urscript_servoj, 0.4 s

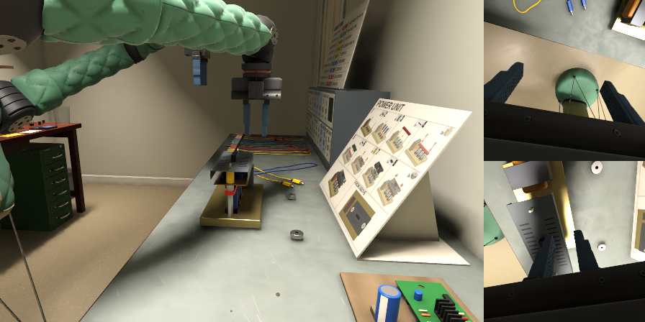R joints 110 19 -99 82 -72 90 -26, 845 38 995, 0 0 -100, 100 -5 0, 28. L joints 133 56 -110 109 116 -97 51, 672 314 1105, 0 0 -100, 0 -100 0, 110. Torso joints 474. Camera 841 -711 1107, -4 97 -24, 100 4 1
servoj([1.9140, 0.3377, -1.7239, 1.4349, -1.2575, 1.5728, -0.4491]) # right
rq_move(190) # right
servoj([2.3139, 0.9781, -1.9242, 1.9073, 2.0308, -1.6999, 0.8863]) # left
rq_move(0) # left
set_torso([0.474])

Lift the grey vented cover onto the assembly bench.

servoj([1.9297, 0.4350, -1.7150, 1.5975, -1.2513, 1.5714, -0.3826]) # right
servoj([2.3129, 0.9793, -1.9248, 1.9061, 2.0298, -1.6998, 0.8841]) # left
